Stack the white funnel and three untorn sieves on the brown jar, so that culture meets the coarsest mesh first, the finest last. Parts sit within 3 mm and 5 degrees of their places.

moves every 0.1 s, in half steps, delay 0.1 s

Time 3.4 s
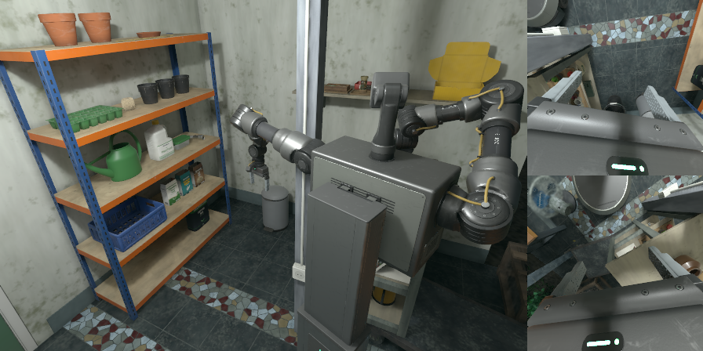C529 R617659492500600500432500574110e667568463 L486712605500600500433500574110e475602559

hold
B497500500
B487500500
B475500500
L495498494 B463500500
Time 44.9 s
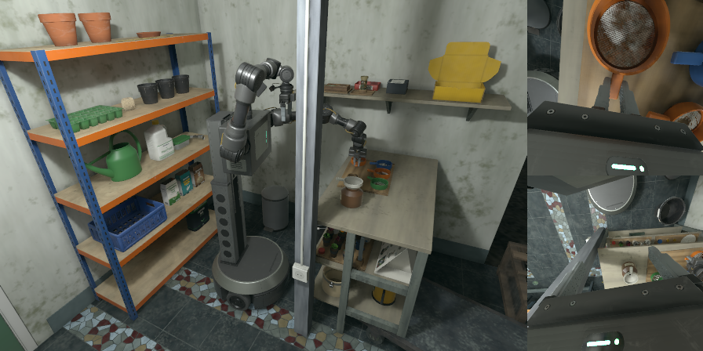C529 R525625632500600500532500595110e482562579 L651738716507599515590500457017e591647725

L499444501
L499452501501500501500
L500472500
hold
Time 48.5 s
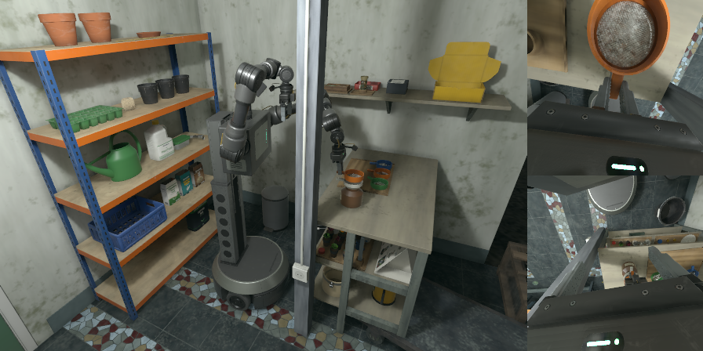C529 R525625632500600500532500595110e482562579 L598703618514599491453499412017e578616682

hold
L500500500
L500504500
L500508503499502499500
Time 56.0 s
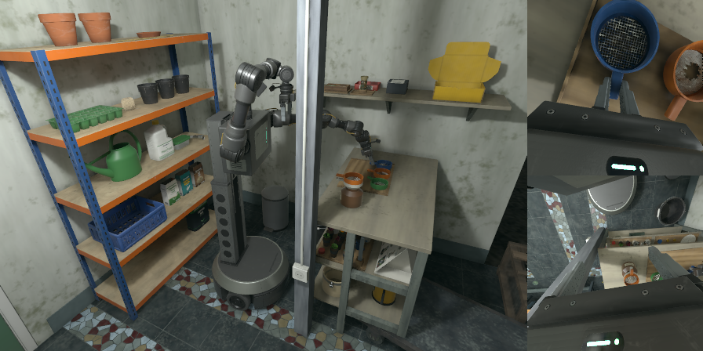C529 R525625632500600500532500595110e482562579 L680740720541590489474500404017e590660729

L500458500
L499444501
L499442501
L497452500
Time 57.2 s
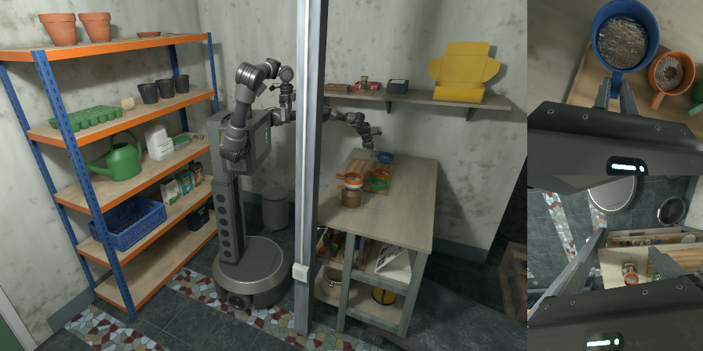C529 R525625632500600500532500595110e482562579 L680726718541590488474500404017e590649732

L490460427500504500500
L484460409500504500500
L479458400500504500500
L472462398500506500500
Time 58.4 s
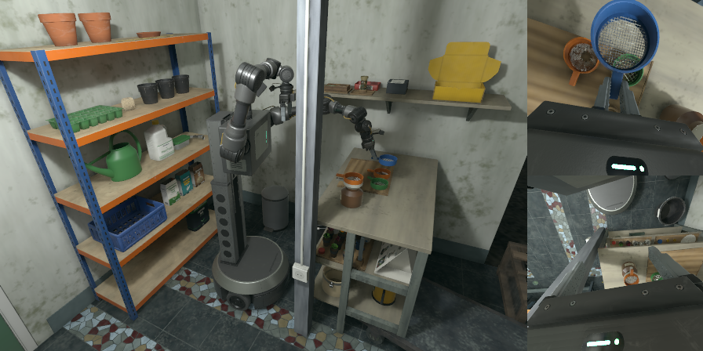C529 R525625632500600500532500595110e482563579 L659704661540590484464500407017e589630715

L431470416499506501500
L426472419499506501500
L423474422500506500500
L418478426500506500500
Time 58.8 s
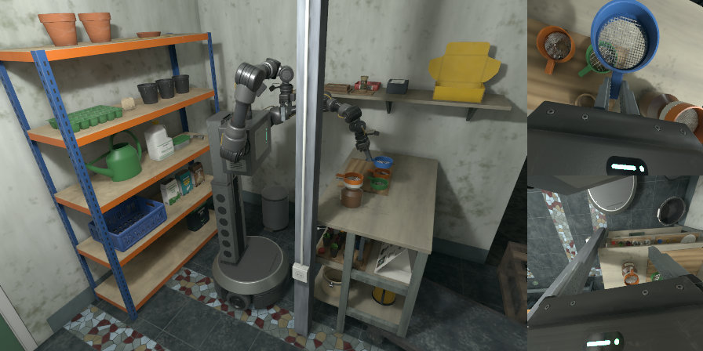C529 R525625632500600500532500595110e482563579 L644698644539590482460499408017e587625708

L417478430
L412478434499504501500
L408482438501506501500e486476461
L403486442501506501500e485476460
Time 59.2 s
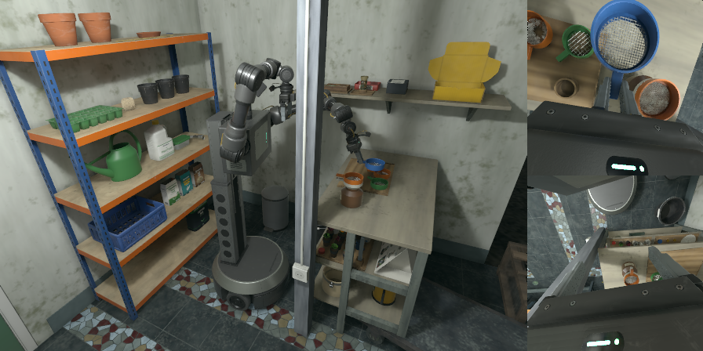C529 R525625632500600500532500595110e482563579 L626694630538591481457499410017e585621701

L403488445500506500500e483476461
L406496453500506500500
L410502461
L426510473499504501500e483480470
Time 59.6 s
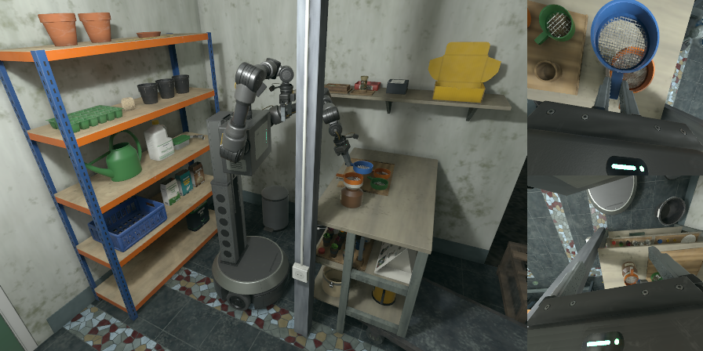C529 R525625632500600500532500595110e482562579 L606693620538590480454500411017e582617693

L448518482e485482478
L469520493
hold
hold
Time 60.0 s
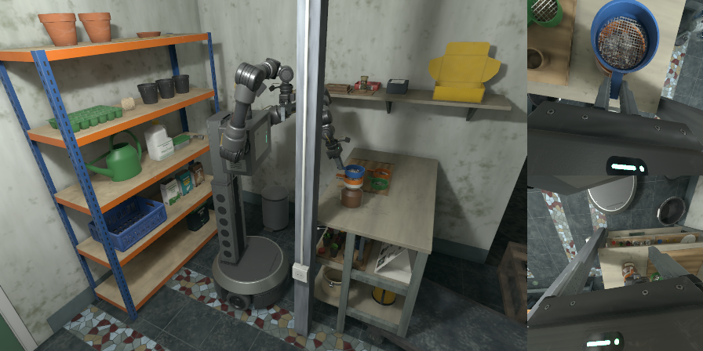C529 R524625632500600500532500595110e482563579 L599696618537590479452499412017e580615690

hold
hold
L500504500501500499500
L499510501
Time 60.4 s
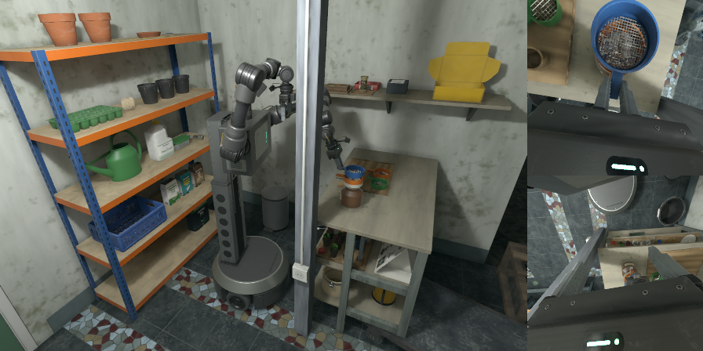C529 R525625632500600500532500595110e482563579 L599696618537591479452499412017e580615689

L499514501
L500514500
L500514500
L500512500
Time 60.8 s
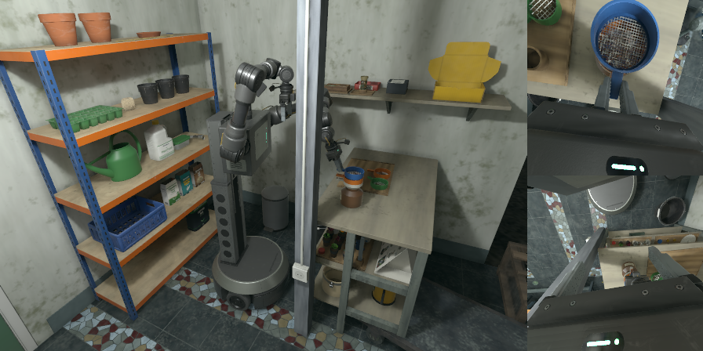C529 R525625632500600500532500595110e482563579 L599700618537591479452499412017e580617689

L499510499
L499506499
L500504500
hold
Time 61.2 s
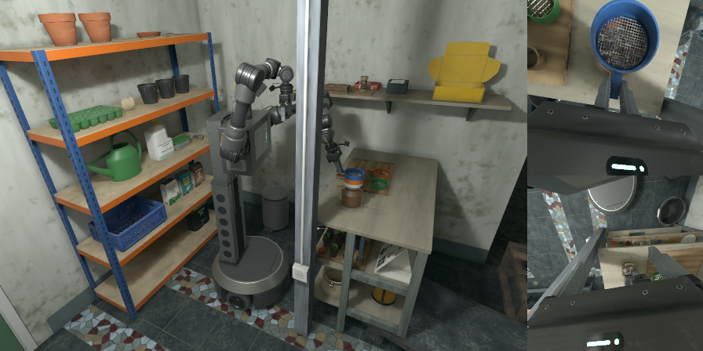C529 R525625632500600500532500595110e482563579 L599701618537591479452499412017e581618688

hold
hold
L499500501500500500529
hold
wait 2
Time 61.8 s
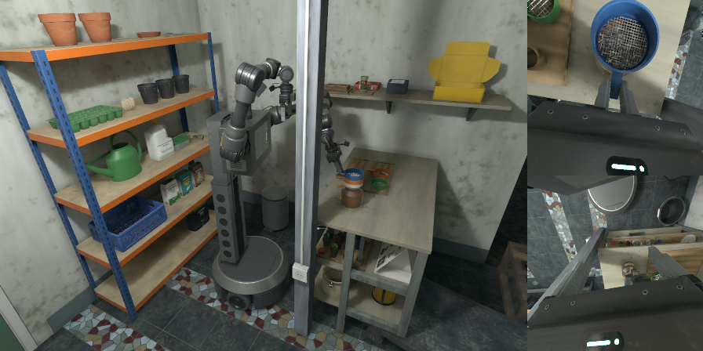C529 R525625632500600500532500595110e482563579 L599701618537590479452499412027e581618689

hold
hold
hold
hold
L501476501
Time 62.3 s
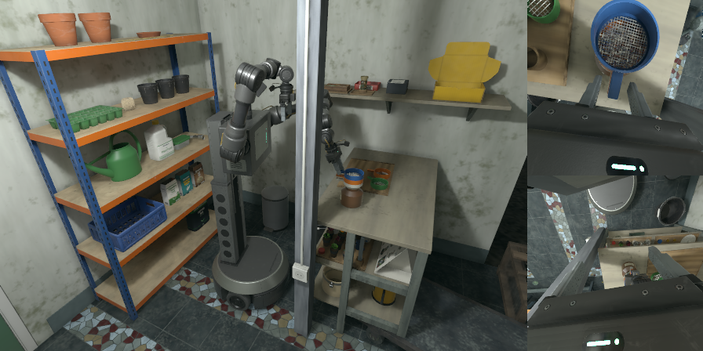C529 R525625632500600500532500595110e482563579 L599701618537591479452499412046e581618689

L508454506500502500500
L526438520501506501500
L545440537504512502500
L567460555504518502500
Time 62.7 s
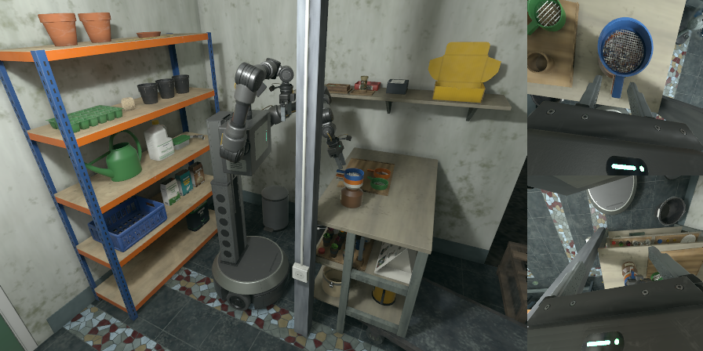C529 R524625632500600500532500595110e482563579 L603690621536591479449500414046e580612695

L581490564504524504500
L588516569504524504500e520518572
L586530567504524504500e517524563
L581540564503524503500e517532555
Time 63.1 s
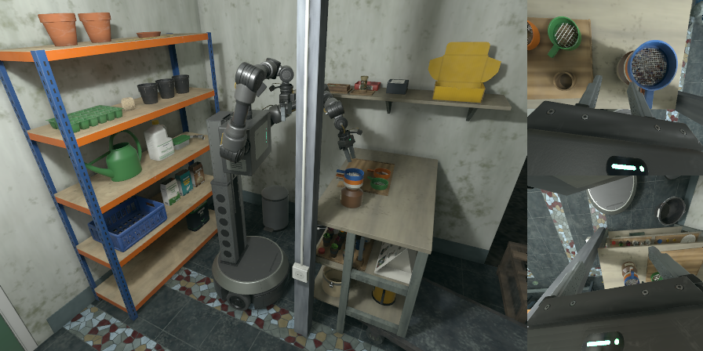C529 R525625632500600500532500595110e482562579 L620692635529593476435501424046e584615709

L577544563501524501500
L577550563503522500500
L575554561503522500500
L574558557501522501500
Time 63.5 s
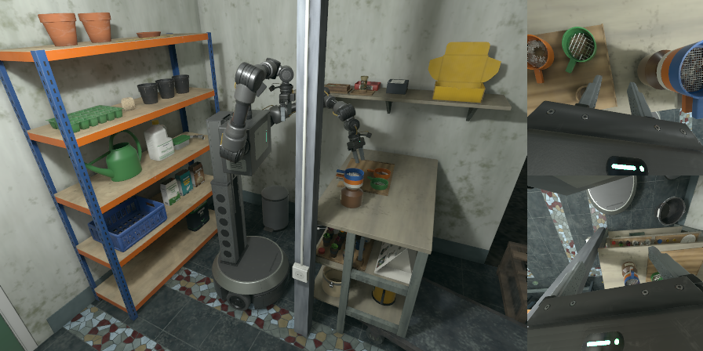C529 R525625632500600500532500595110e482562579 L636702648524593473423501436046e587623717

L574562557501522501500
L570566555501520501500
L568566554500520500500
L560564548500518500500
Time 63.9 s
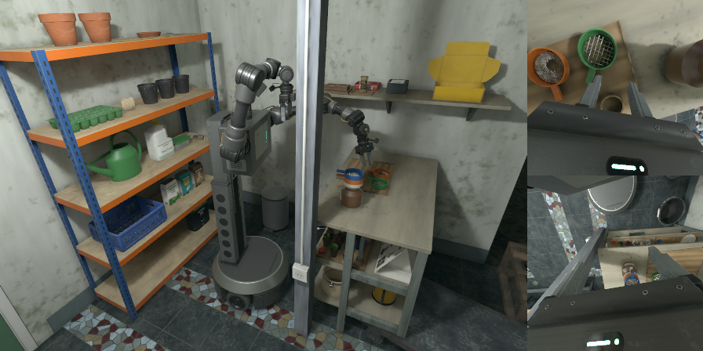C529 R525625632500600500532500595110e482562579 L651715659518594471415500448046e590634717

L551562540500514500500
L536552527500510500500
L522542518501506499500
L510524507
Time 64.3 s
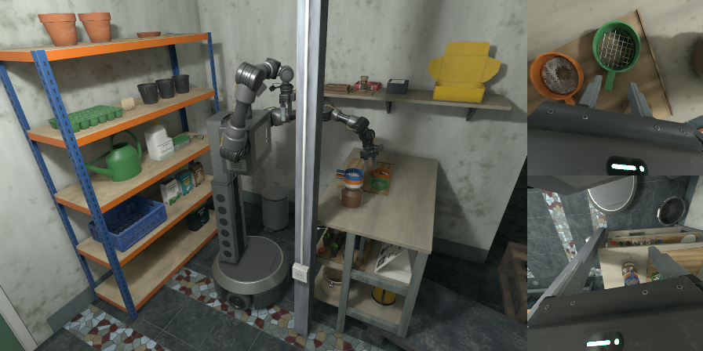C529 R525625632500600500532500595110e482562579 L659726666515594470411500455046e591644712

L503508503
hold
hold
hold
L500522500499500501500
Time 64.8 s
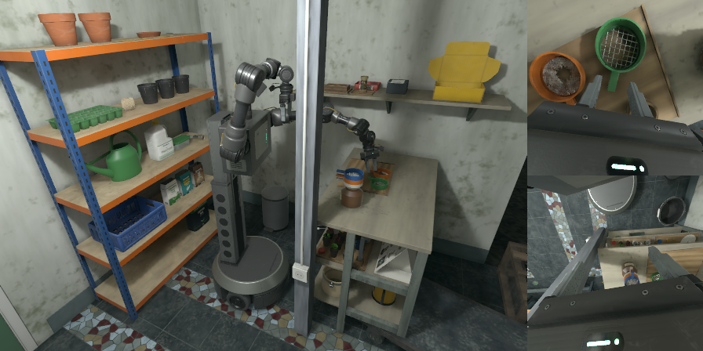C529 R525625632500600500532500595110e482562579 L660727666516594470411501455046e591644712

L499544501
L499556501
L500552500
L500542500
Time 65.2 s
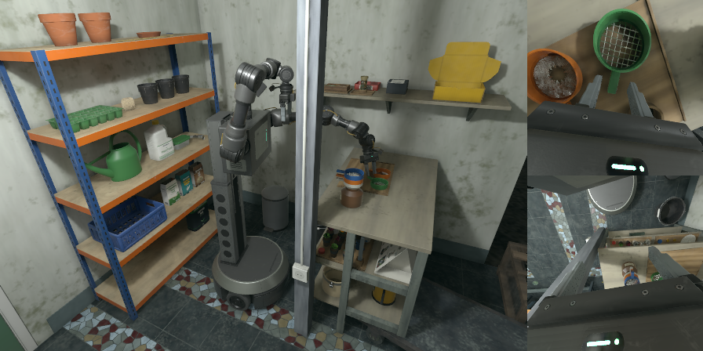C529 R525625632500600500532500595110e482562579 L659736666515594469411499455046e591651710

L500528500
L500512500
hold
L500500500
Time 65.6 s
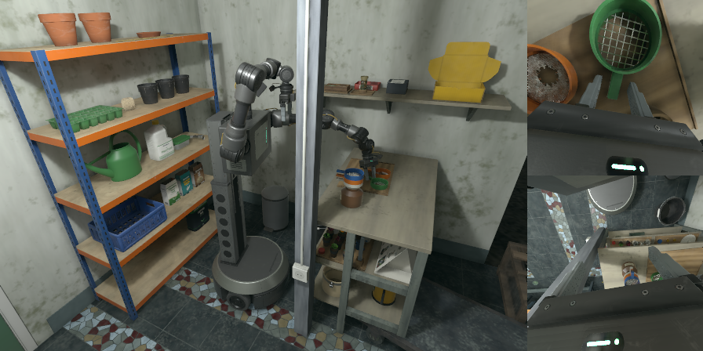C529 R525625632500600500532500595110e482562579 L659741666515594469411500455046e591654710

L500500500500500500460
L500500500500500500460
L500498500500500500460
L500498500500500500468
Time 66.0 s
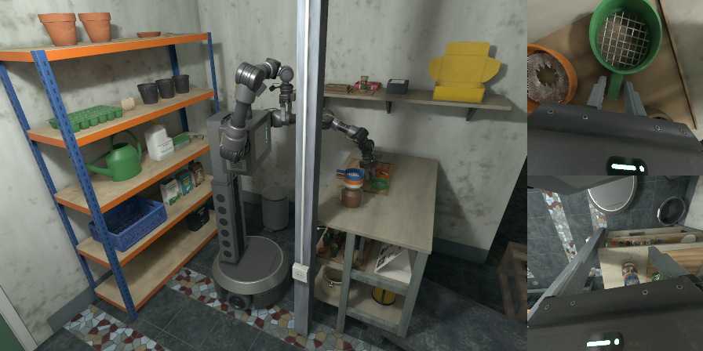C529 R525625632500600500532500595110e482562579 L659741666515594469411500455018e591654710

hold
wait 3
L500490500
L500478500
L500458500
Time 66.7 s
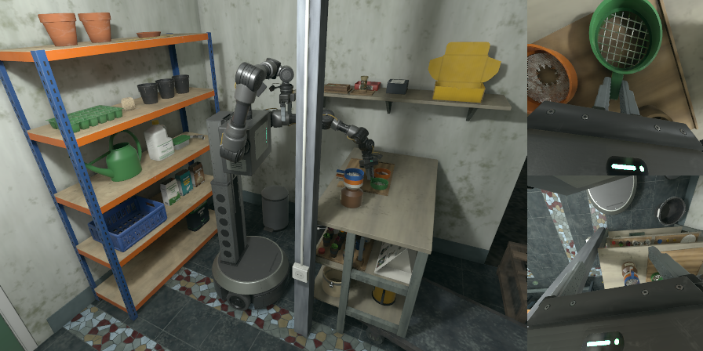C529 R525625632500600500532500595110e482562579 L660740666515594469411500455017e591653710

L500444500
L500442500
L497452500
L499472499
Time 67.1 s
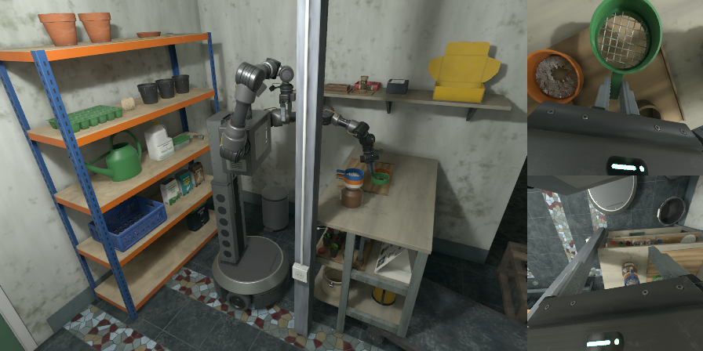C529 R525625632500600500532500595110e482562579 L660730667515594469411500455017e591646712

hold
hold
hold
hold
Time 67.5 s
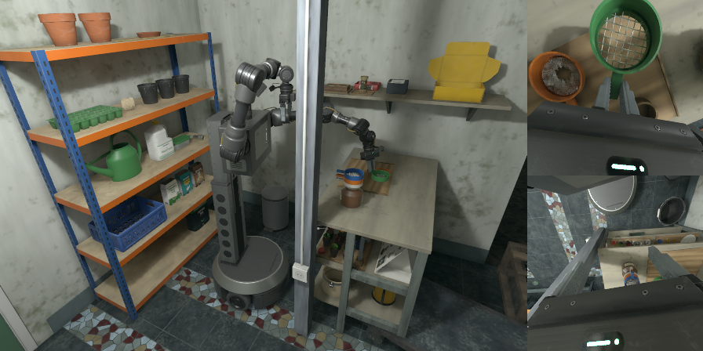C529 R525625632500600500532500595110e482562579 L660727666515594469411499455017e591645712

L493478495
L485456489499496499500
L471436478499492499500
L456428467500488500500
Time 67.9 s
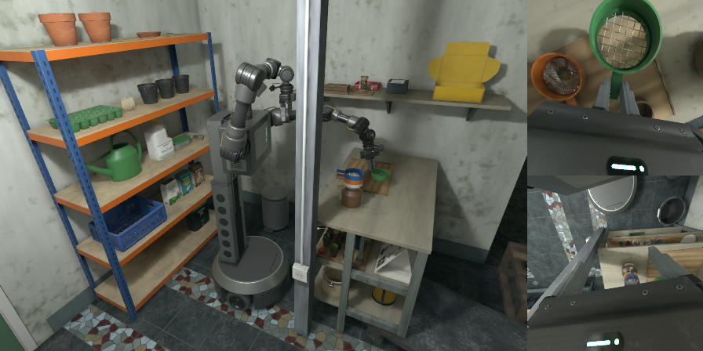C529 R525625632500600500532500595110e482562579 L658722665516594469411500454017e590639715

L444424454501484501500e491450517
L436428448501482501500e490454512
L432434443500482500500
L430438442500480500500
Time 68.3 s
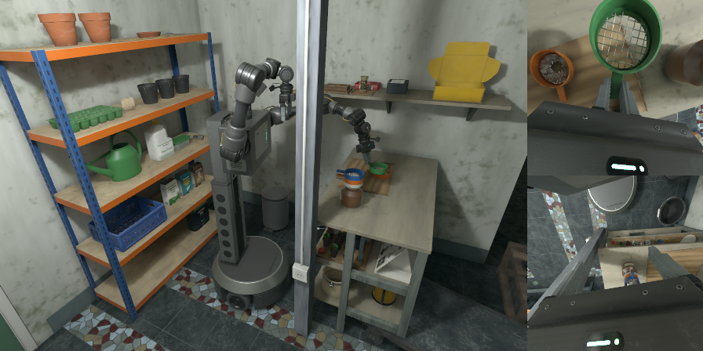C529 R525625632500600500532500595110e482563579 L646707656520594472417500444017e588628718

L428440442499480501500
L425444442499478501500
L426448440501478501500
L425452439501478501500
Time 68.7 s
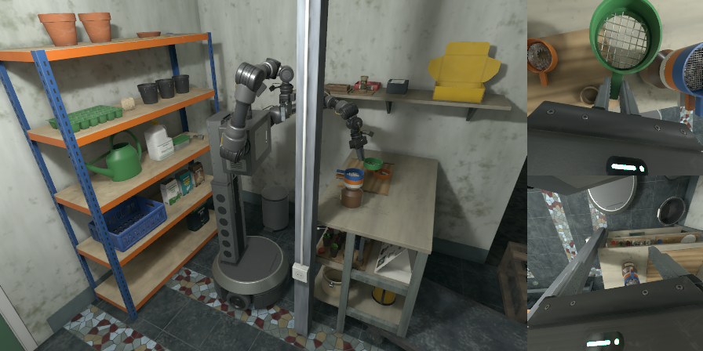C529 R525625632500600500532500595110e482562579 L631695644524594474427500432017e586620714

L422456436500478500500
L419460436500478500500e477458442
L418466434500478500500e468448432
L418474434500476500500e465454426
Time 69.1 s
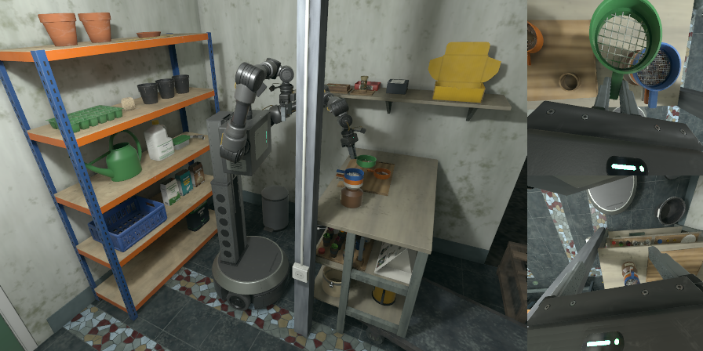C529 R525625632500600500532500595110e482563579 L615686631527594479439500421017e581612702

L422494439500478500500e469470428
L434512449500482500500e472480434
L458528466499488501500e484494453
L478534482499494501500
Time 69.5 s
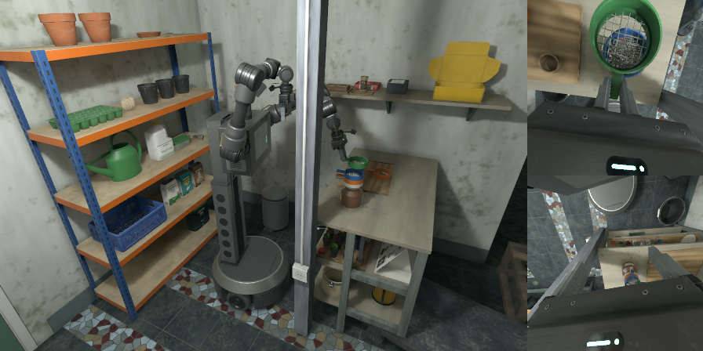C529 R524625632500600500533500595110e482562579 L600686619531594483451501413017e576607689

L493526495
hold
L500500500500500500500
hold
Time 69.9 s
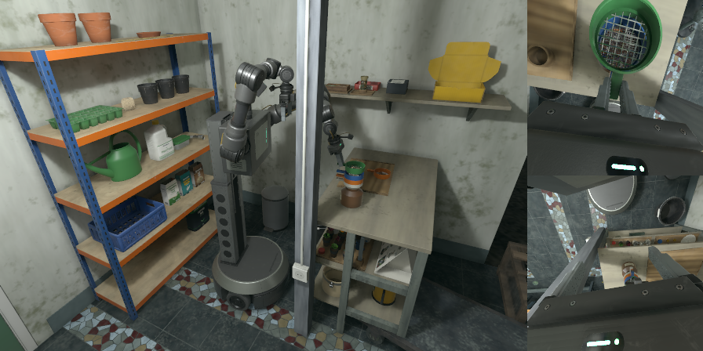C529 R525625632500600500532500595110e482562579 L599690618530594483452500412017e576609688

hold
hold
L500504503
L500510503
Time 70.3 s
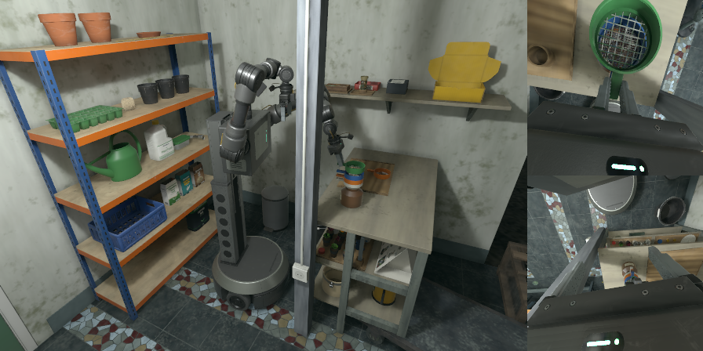C529 R525625632500600500532500595110e482562579 L599690617530594484452500412017e576609688

L500514503500498500500
L499514501
L500512500
L500512500
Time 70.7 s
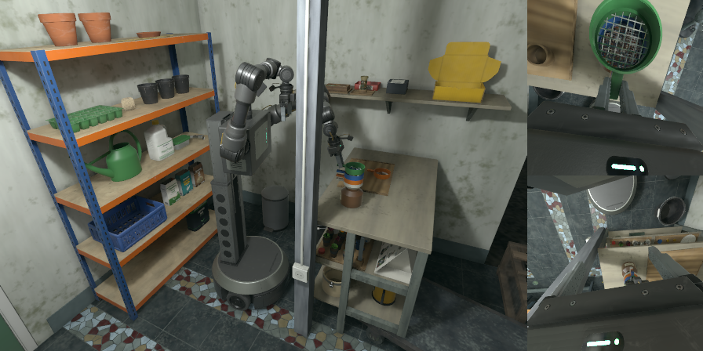C529 R525625632500600500532500595110e482562579 L599693618530594484453500412017e577611687

L500510500
L499508501
hold
hold
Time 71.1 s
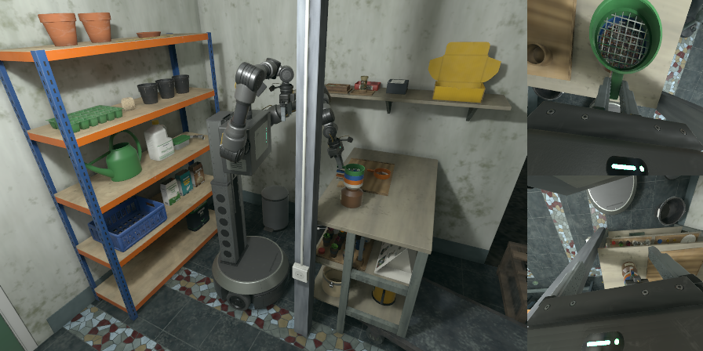C529 R525625632500600500532500595110e482562579 L599695618530594484453500412017e578612687

hold
L500500500500500500529
hold
hold
hold
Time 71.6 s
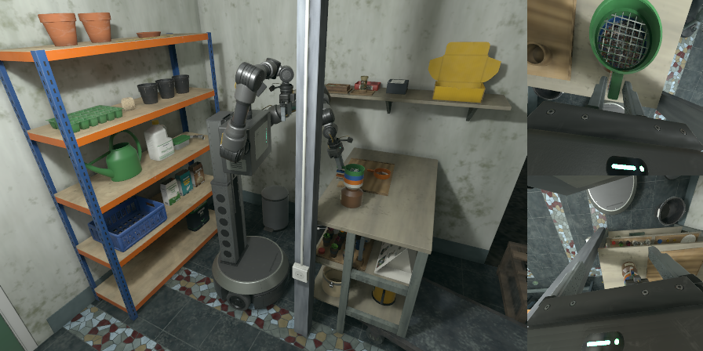C529 R525625632500600500532500595110e482562579 L599695618530594484453500412043e578612687

hold
hold
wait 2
L499482501
L496462504
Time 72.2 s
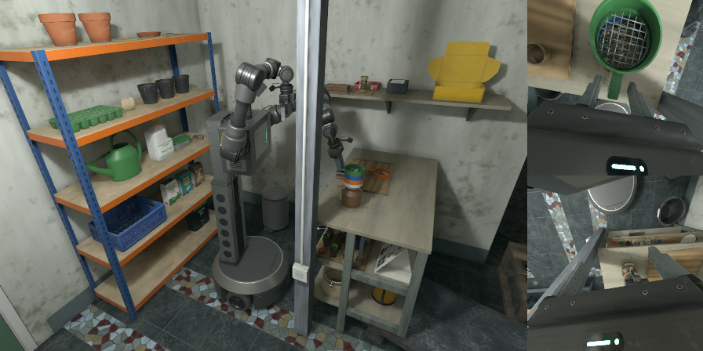C529 R525625632500600500532500595110e482562579 L599694618530594484453500412046e577611688

L488444511
L478438520
L464440535e479448536
L453450546e471438543
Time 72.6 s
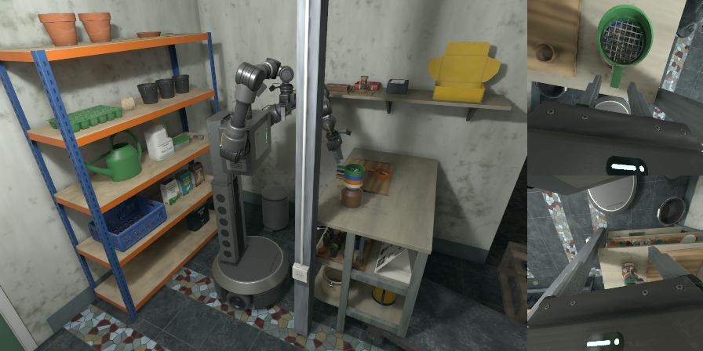C529 R525625632500600500532500595110e482562579 L594682622530594484453500412046e574603693

L448468550e475448544
L450482549
L460492539
L472498529
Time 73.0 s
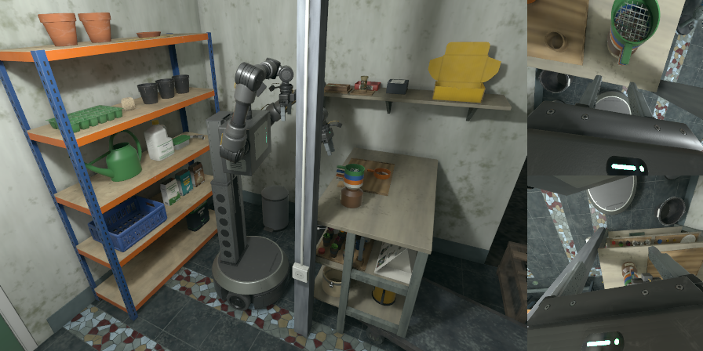C529 R524625632500600500532500595110e482562579 L584677632531594483453500412046e571595701

L485502514
hold
hold
L500500500
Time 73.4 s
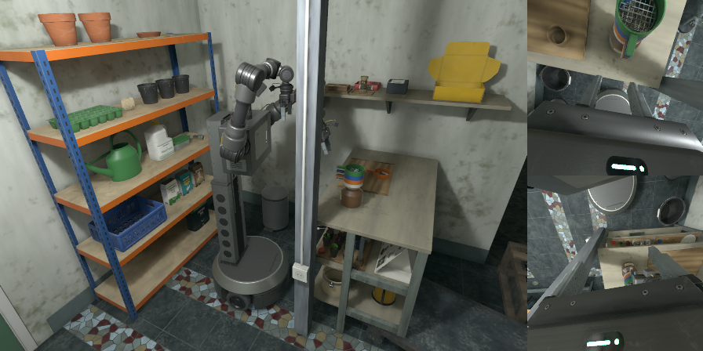C529 R525625632500600500532500595110e482562579 L583677633530594484453500412046e571594702

hold
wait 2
L499500501
hold
hold
